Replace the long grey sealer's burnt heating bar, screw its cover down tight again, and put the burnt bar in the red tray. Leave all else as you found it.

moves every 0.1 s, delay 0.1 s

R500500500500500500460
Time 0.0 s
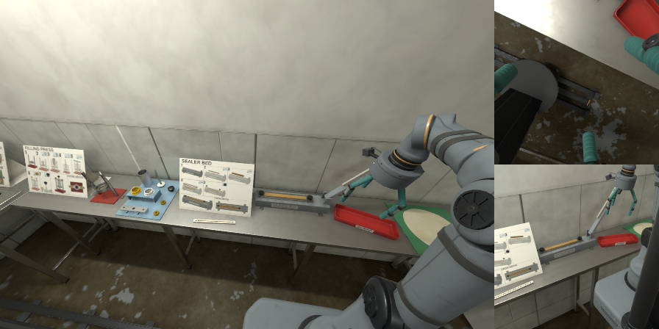C539 R604619344496599514548490587128e588547277

R499503506502499498460
R498509515505497496460
R497516526511495491460
R498521536518494486460
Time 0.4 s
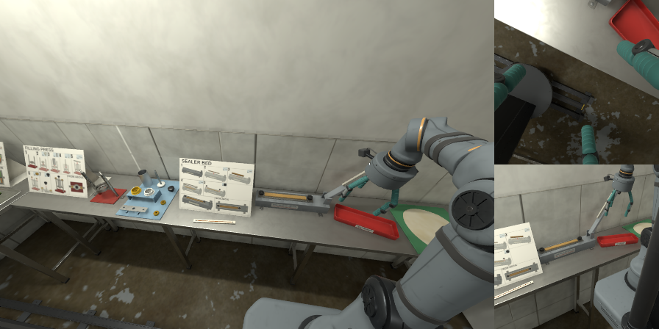C539 R604623350502598522543480588105e587547277

R495523544523492486460
R492525549524490491460
R490528551521489498461
R491528546511488507500
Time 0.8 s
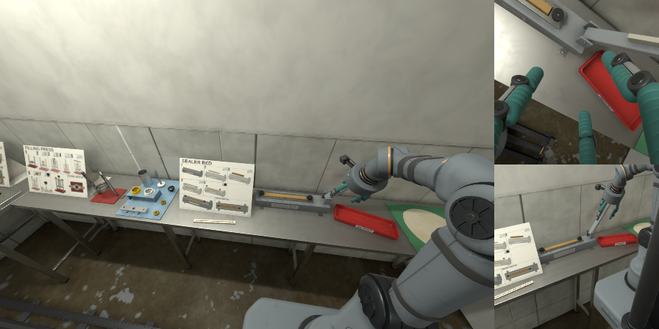C539 R601633367509587549529451582073e585547276

R493527543502486512500
R492529544491486510500
R491533546481487504500
R491533541476489497500
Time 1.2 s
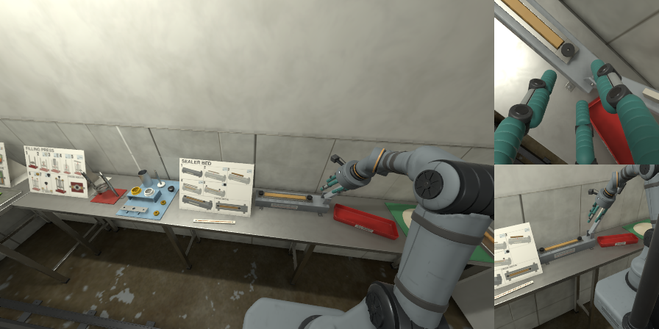C539 R596647389488591539517463591048e593558307

R495530533475491492500
R498526525477493490500
R499526521482494491500
R499525517488494493500
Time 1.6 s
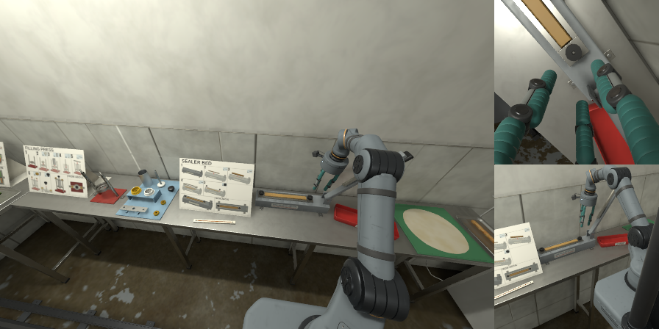C539 R594658399495600508504492600048e588572333

R500518510494496496500
R500510504499498498500
R501504500
hold
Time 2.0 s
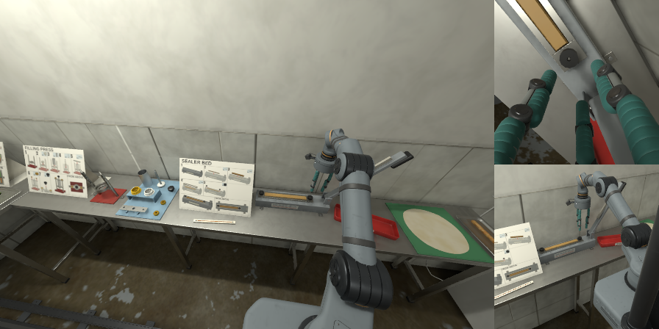C539 R594665403500600500498500600048e584583345

R500500501
hold
R500501500
R500507500e501509500
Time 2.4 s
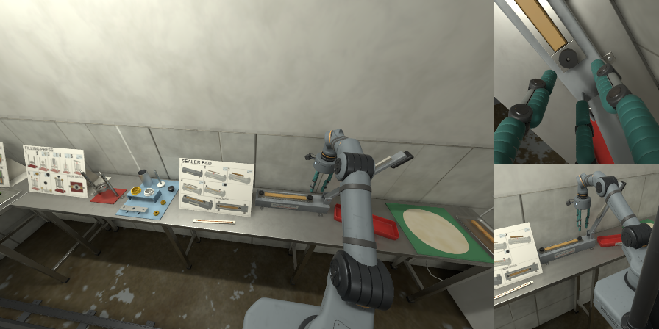C539 R594665403500600500498500600048e584583345

R500515500e501518500
R500520500e501522500
R501519500e500520500
R500514500e500515501
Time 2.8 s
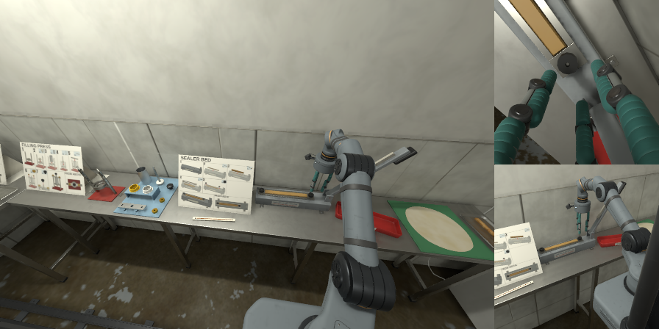C539 R594665403500600500498500600048e584584345

R500506500
hold
hold
hold
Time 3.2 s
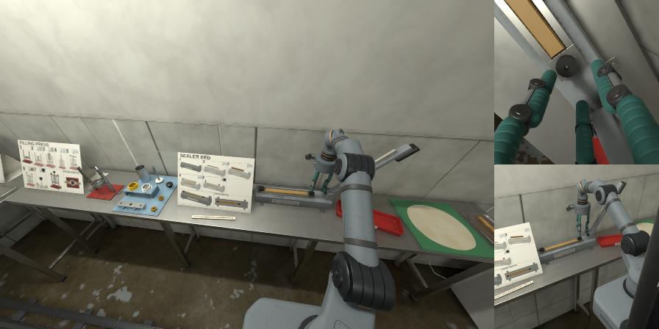C539 R594664403500600500498500600048e584584345

R499502500499501500488
R494506499499507500500
R490511498500512500500
R491516498500512500500
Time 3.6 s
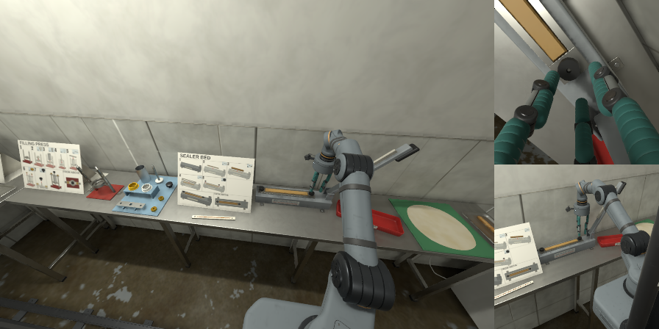C539 R592667402500600500508500600036e583584345

R493517499500508500500
R496515500500504500500
R498510500
R501504499
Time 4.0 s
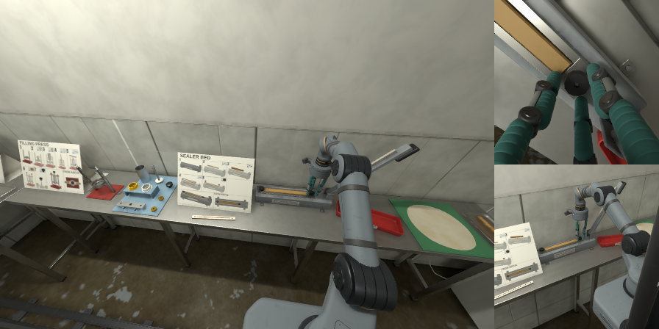C539 R590673402500600499515501599036e582585346

R501501499
hold
hold
R500500501500496500486
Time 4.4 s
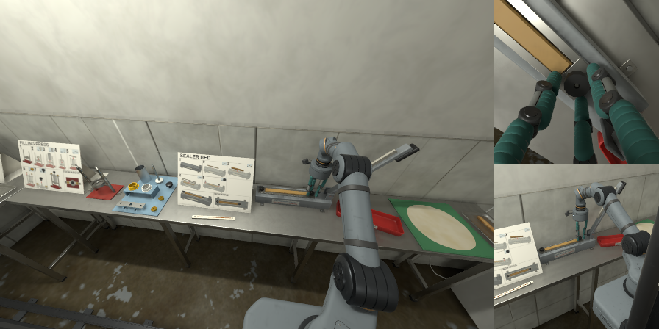C539 R590673402500600500515500599036e583585345

R500500500500489500500
R500500500500470500500
R500500500500452500500
R500500500500443500500
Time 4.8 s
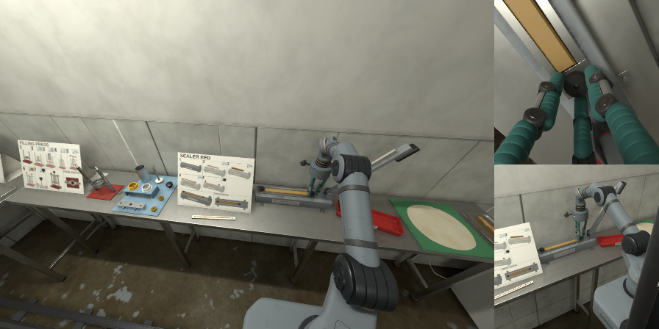C539 R590673402500600500474500597029e582585345

R500500500500441501492
R500500500500441501504
R500500500500441501500
R500500500500441501500
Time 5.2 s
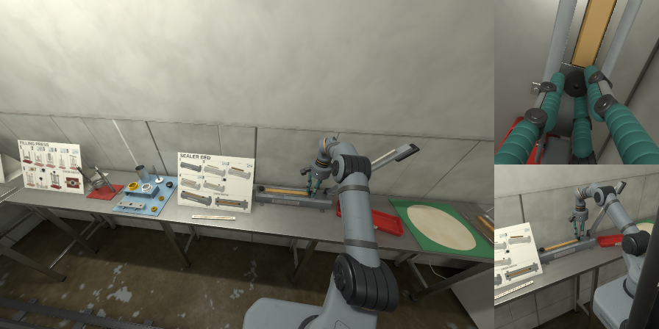C539 R590673402500600500414500552028e583585345

R500499500500441501500
R500499500500440500500e502503499
R500499500500441500500
R500499500500441500500
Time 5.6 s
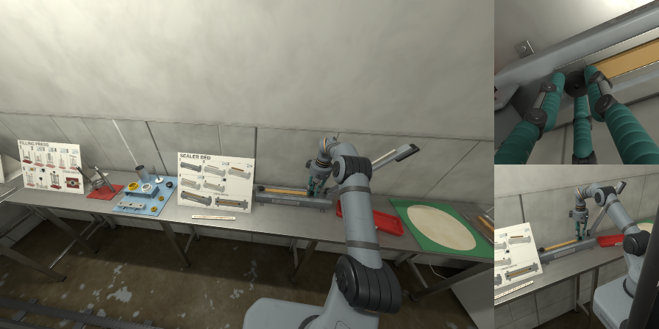C539 R590674402500600500406500466028e583586345

R500499500500441500500
R500499500500441501500
R500499500500441501500
R500499500500441500500
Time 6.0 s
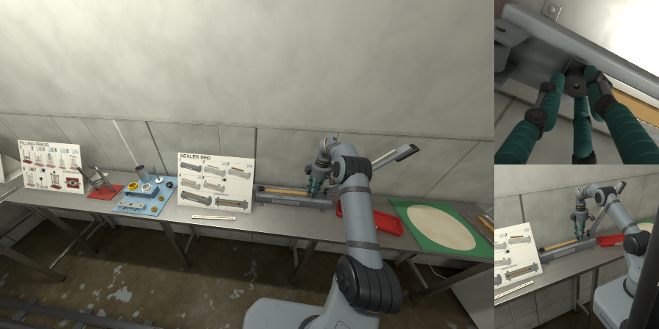C539 R590674402500600500466500406028e583586345

R500499500500441500500
R500499500500441500500
R500499500500445500500
R500499500500465500500
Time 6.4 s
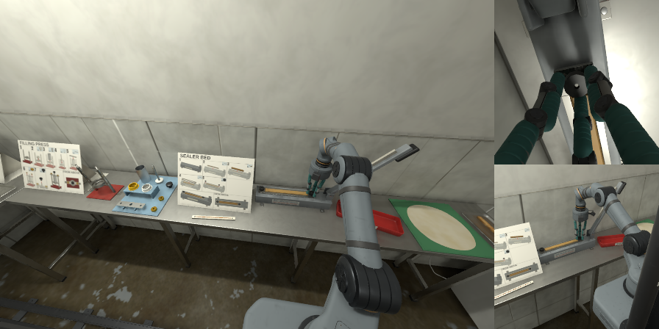C539 R590673402500600500558500418028e583586345

Re502504499
hold
hold
R500499500500504500510
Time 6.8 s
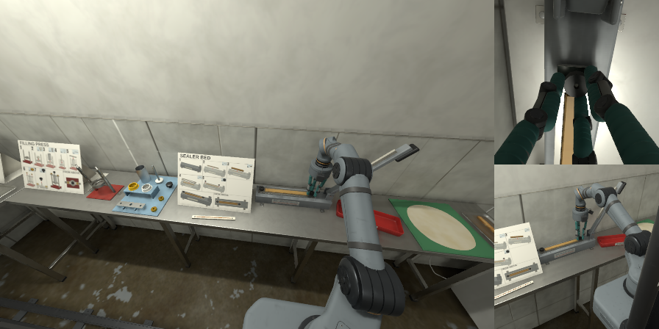C539 R590674402500600500566500425028e583587345

R500499500500511500507
R500500500500530500500
R500501500500548500500
R500501500500557500500
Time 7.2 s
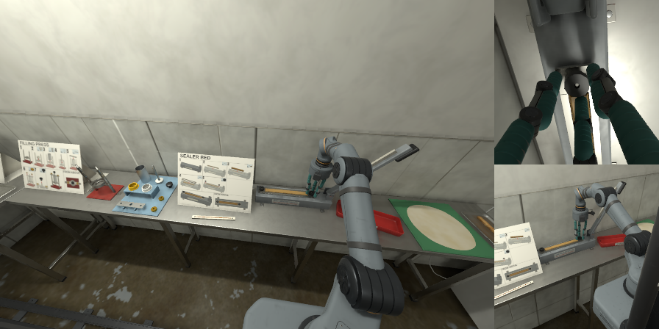C539 R590673402500600500530500405035e583587345

R500500500500559500500
R500500500500559500500
R500500500500559500500
R499500500500559500500
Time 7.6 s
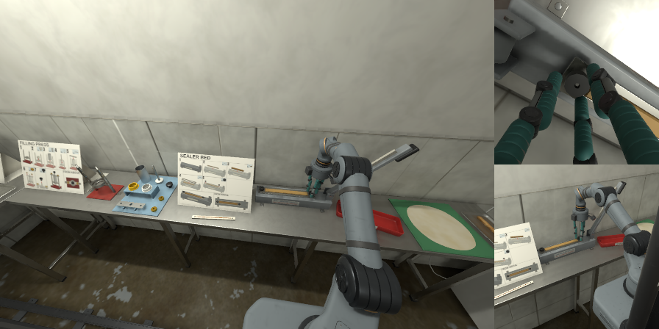C539 R590673402500600500446500416035e583586345

R499500499500558500500e501502501
R500500499500558499500
R501500500500559499500
R500500501500559500500
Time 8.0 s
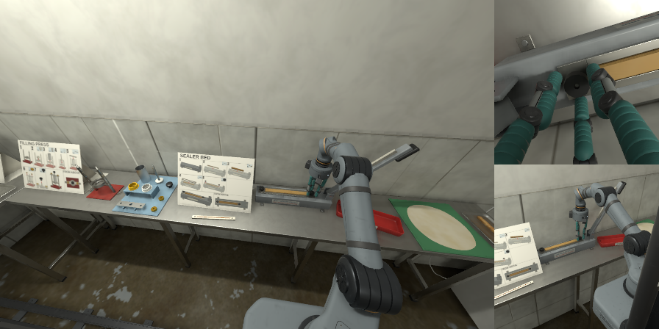C539 R590673402500600500401500487035e583586345

R500500500500559500500
R500500499500558500500
R500499500500558500500
R500499501500559500500e501501499
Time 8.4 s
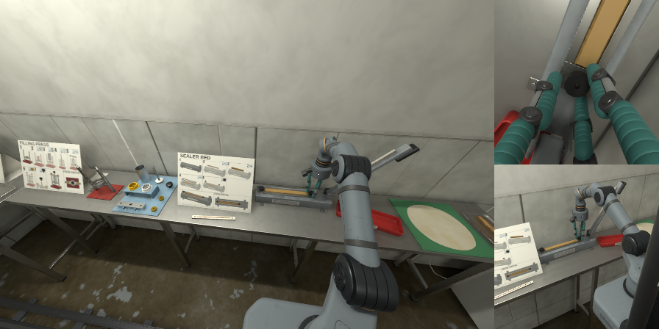C539 R590673402500600499427500568035e582585346

R500500501500559499500
R501500499500558499500
R499500500500558499500
R500500500500559499500
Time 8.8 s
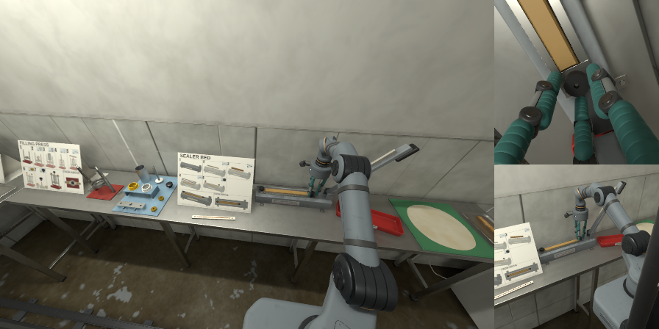C539 R590673402500600499505501600035e582585346

R500500500500558500500
R500500500501558500500e502499498
R500500500500559499500
R500500500500559499500
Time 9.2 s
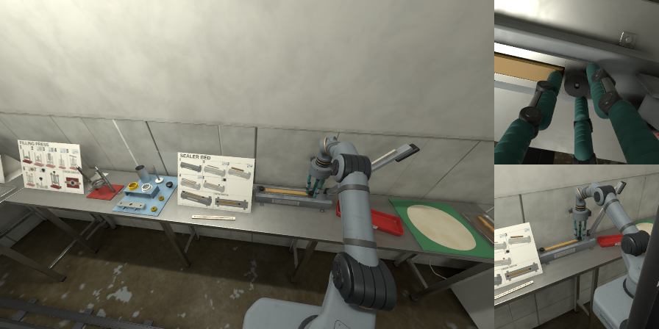C539 R590673402500600500580501560035e582585346

R500500501500558499500
R500500500500558499500
R500500499500555500500
R500500500500534500500
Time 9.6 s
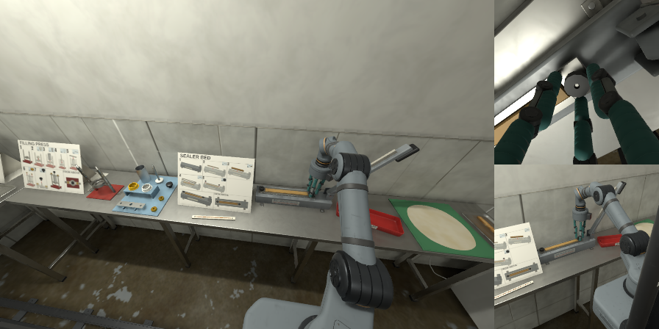C539 R590673402500600500598500479035e581584346

R500500500500512500500
R500500500500502500500
hold
R500500500500499500487
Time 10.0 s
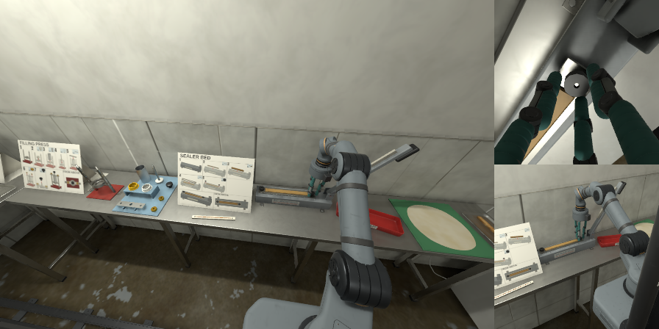C539 R590673402500600500595500468035e581584346

R500500500500496500500
R500500500500489500500
R500500500500470500500
R500500500500452500500
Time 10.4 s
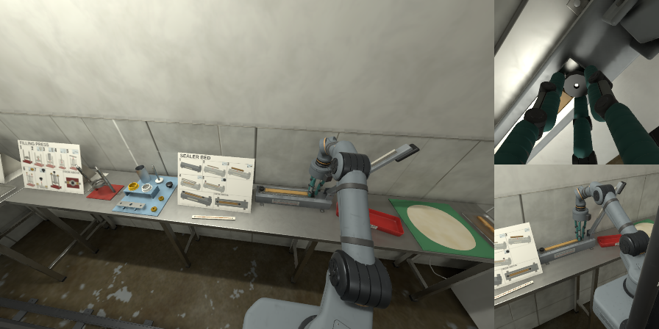C539 R590673402500600500599500490028e581584346

R500500500500443500493e503504499
R500500500500441500500
R500500500500442501500
R500500500500442501500
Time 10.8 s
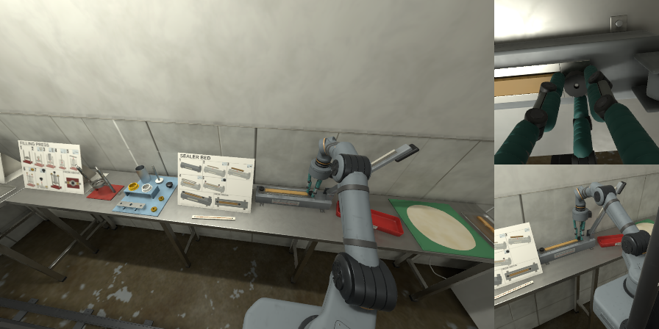C539 R590674402500600500573500569028e582585346

R500500500500441501500
R500500500500441501500
R500500500500441501500
R500500500500442501500
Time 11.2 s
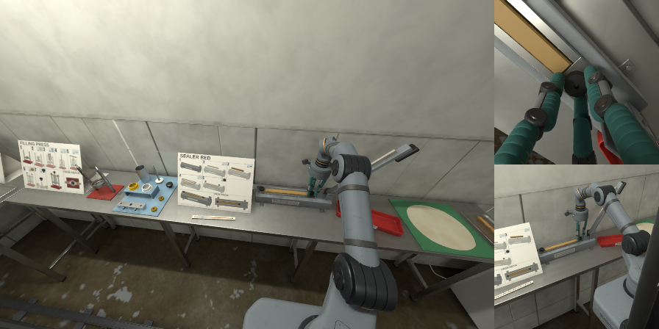C539 R590674402501600500494500600028e582585345

R500500500500442501500
R500500500499441501500
R500500500499441501500e502505500
R500500500499441501500
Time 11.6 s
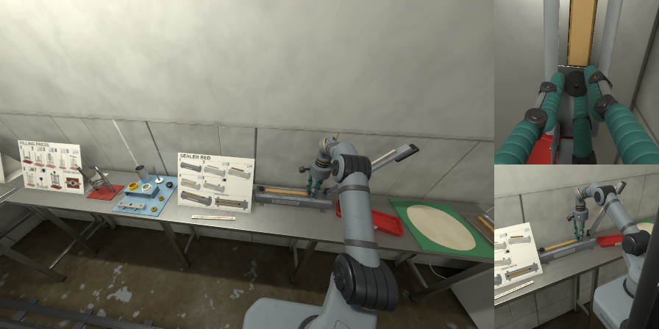C539 R590673402500600500419500559028e583585345

R500500500500441501500
R500500500500441501500
R500500500500442500500
R500500500500442500500
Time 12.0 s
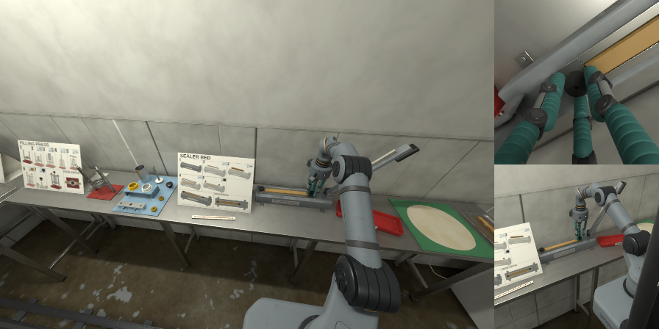C539 R590673402500600500403500476028e583585345

R500499500500441500500
R500499500500441500500
R500499500499441500500e501505499
R500499500499441500500
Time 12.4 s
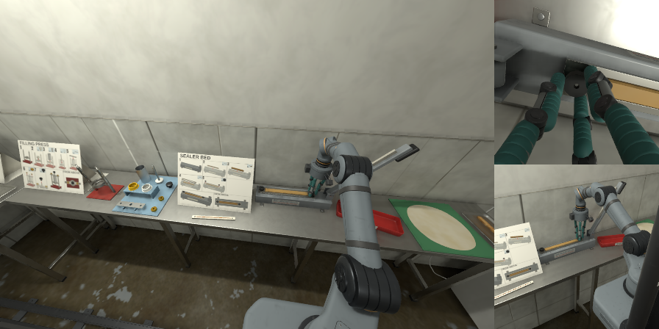C539 R590673402500600500456500410028e583586345

R500499500500441501500
R500499500500441501500
R500499500500442500500
R500499500500446500500
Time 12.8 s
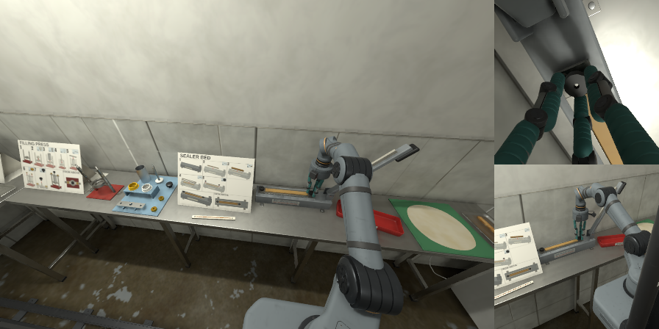C539 R590673402500600500541500409028e583586345

R500499500500465500500
hold
hold
hold
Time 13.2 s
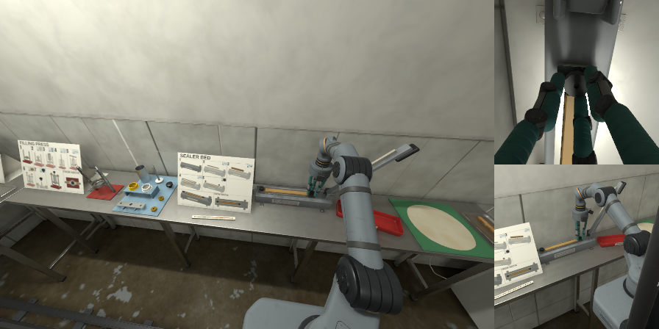C539 R590673402500600500566500425028e583586345

R500500500500504500510
R500500500500511500507
R500500500500530500500
R500500500500548500500
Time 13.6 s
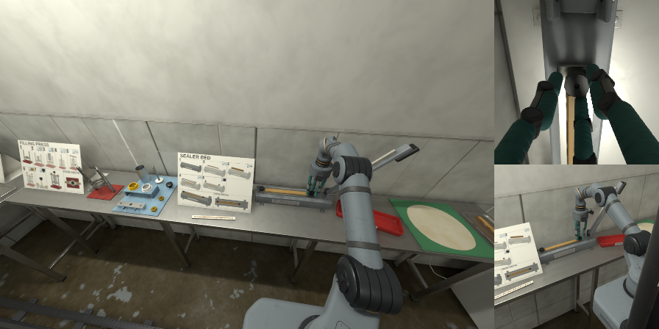C539 R590673402500600500549500413038e583586345

R500500500500557500500e501502500
R499500500500559500500
R500500499500559500500
R500500500500558500500
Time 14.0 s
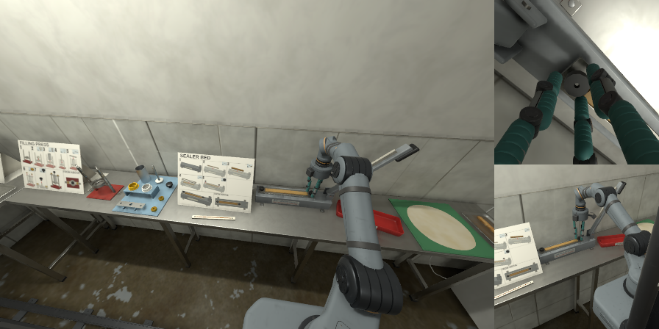C539 R590673402500600500466500406035e583586345

R500500500500558500500
R500500500500559500500
R500500500500559500500e501502500
R500500500500559500500
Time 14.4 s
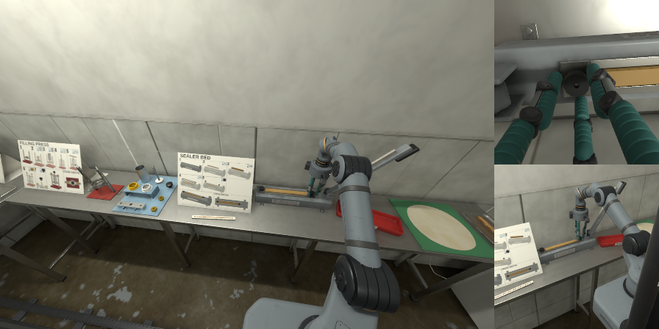C539 R590673402500600500406500466035e583586345

R500500500500559500500
R500500500500558500500
R500500500500558499500
R500500500500559499500
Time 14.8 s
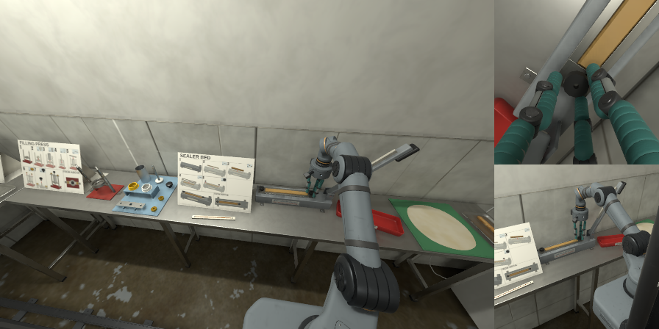C539 R590673402500600500409500541035e583586345

R499500500500559500500e501501499
R500500500500559500500
R501500500500558499500
R500500500500558499500
